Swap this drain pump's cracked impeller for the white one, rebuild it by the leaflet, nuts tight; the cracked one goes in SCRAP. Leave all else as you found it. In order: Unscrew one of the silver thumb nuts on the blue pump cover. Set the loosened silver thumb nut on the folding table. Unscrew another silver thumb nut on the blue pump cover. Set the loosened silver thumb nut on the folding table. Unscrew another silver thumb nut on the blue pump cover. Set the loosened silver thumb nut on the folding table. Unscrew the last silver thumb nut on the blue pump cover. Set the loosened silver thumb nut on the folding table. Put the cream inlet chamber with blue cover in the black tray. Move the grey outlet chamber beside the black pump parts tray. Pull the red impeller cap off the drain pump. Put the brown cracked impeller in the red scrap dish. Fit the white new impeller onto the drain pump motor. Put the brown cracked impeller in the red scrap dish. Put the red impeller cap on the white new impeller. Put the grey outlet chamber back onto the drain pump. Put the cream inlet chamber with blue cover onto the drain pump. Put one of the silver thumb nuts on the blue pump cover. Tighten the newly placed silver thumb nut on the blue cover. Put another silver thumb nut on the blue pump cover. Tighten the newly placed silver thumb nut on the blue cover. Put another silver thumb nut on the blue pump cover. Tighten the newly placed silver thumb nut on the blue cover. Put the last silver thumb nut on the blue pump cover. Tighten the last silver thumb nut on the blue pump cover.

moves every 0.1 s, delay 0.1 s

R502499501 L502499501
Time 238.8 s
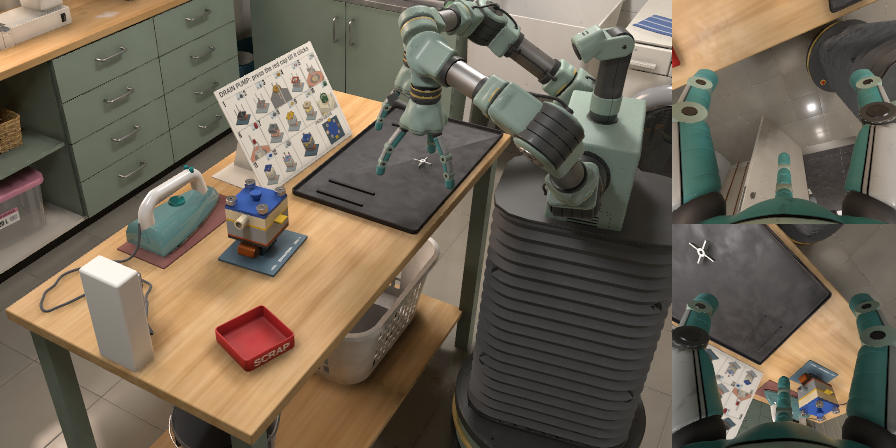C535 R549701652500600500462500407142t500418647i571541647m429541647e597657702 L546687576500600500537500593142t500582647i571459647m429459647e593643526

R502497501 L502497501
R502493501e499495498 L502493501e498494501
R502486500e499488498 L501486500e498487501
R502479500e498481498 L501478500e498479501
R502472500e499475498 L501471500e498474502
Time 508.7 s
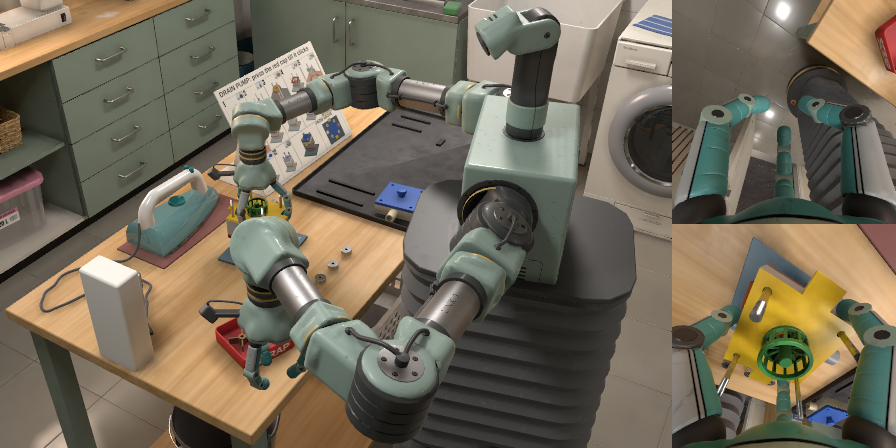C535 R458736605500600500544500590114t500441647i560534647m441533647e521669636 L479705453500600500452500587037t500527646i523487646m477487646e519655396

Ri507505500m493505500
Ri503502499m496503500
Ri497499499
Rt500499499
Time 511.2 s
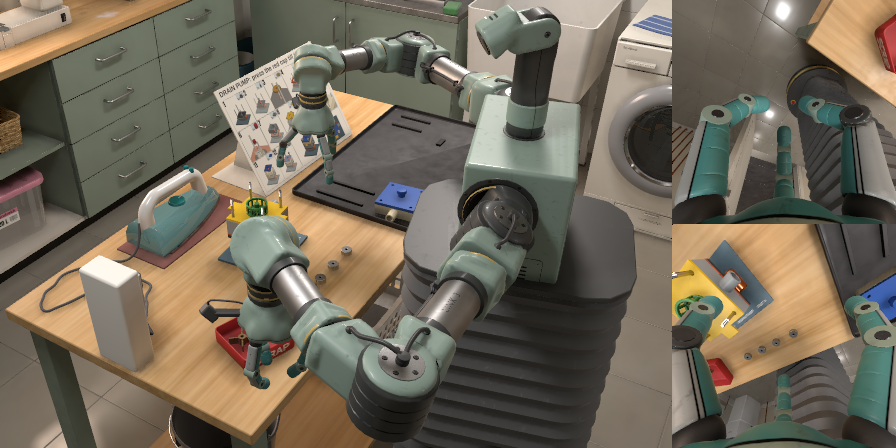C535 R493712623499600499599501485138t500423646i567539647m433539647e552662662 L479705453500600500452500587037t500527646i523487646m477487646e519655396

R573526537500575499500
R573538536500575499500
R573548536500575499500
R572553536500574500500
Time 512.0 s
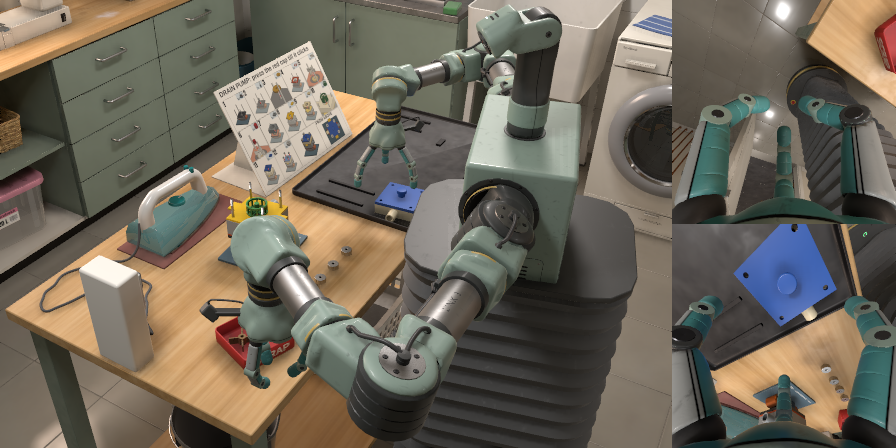C535 R536735645499600500487500401138t500423646i567539647m433539647e602670671 L479705453500600500452500587037t500527646i523487646m477487646e519655396

R519514509500520500500
R510506504
R504502501500504500500
R502500500
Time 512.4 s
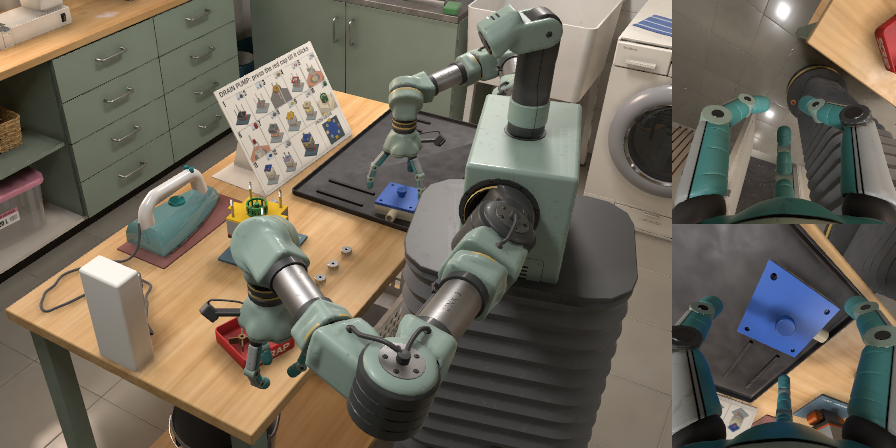C535 R544742649499600500458500409138t500423646i567539647m433539647e610666670 L479705453500600500452500587037t500527646i523487646m477487646e519655396

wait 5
R500499499
hold
hold
hold
R502504498
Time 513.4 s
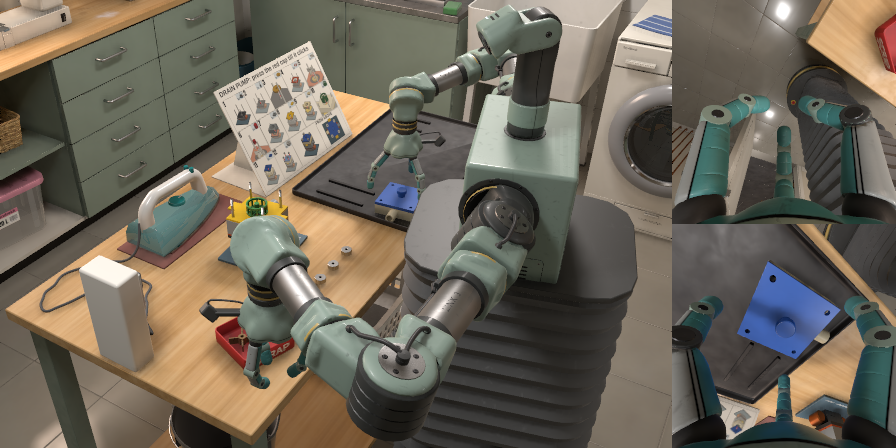C535 R544742649499600500457500410138t500423646i567539647m433539647e610666670 L479705453500600500452500587037t500527646i523487646m477487646e519655396

R502510497
R503521497
R502529498
R502530500
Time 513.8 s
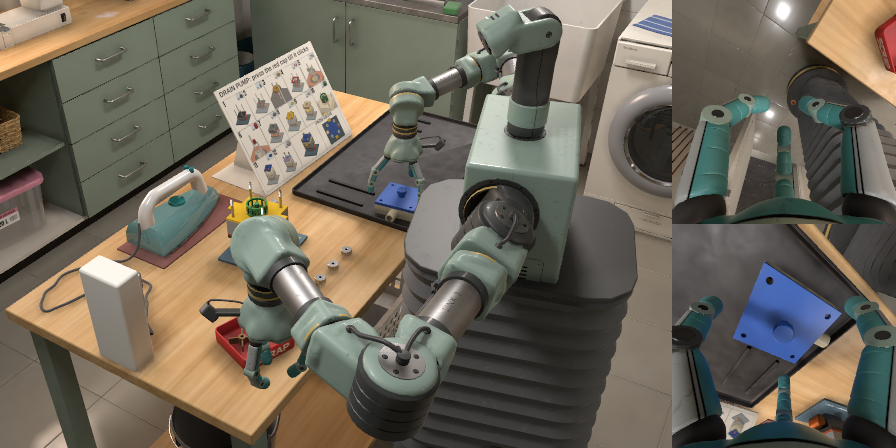C535 R545746648500600500457500410138t500423646i567539647m433539647e609667670 L479705453500600500452500587037t500527646i523487646m477487646e519655396

R501525500
hold
R501507500
R501502500
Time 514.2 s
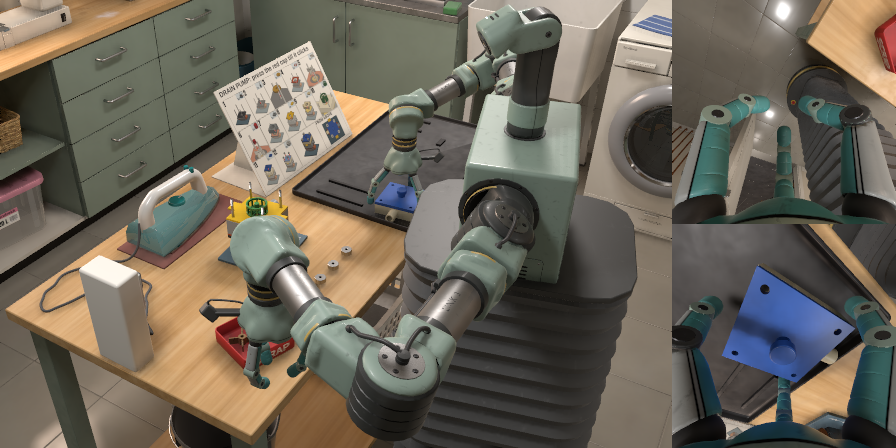C535 R545753649500600500457500410138t500423646i567539647m433539647e608670670 L479705453500600500452500587037t500527646i523487646m477487646e519655396

Rt500506500i496498500m504498500
Ri496497500m504497500
Rt500505500i496497500m504497500
Rt500502500i496498500m504497500
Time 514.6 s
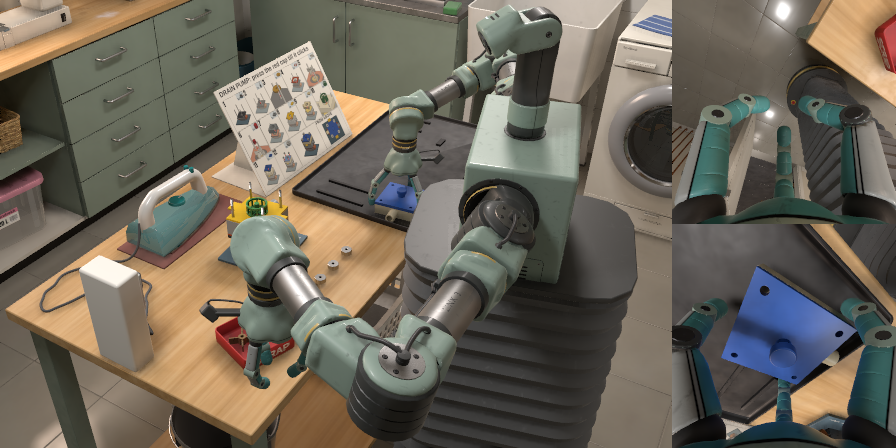C535 R545754649500600500457500410128t500429647i562536647m437536647e608671670 L479705453500600500452500587037t500527646i523487646m477487646e519655396

Rt500502500i496498500m504498500
Rt500502500i496498500m504498500
Rt500503500i496498500m504498500
Rt500503500i501500500m504498500
Rt500503500m500501500
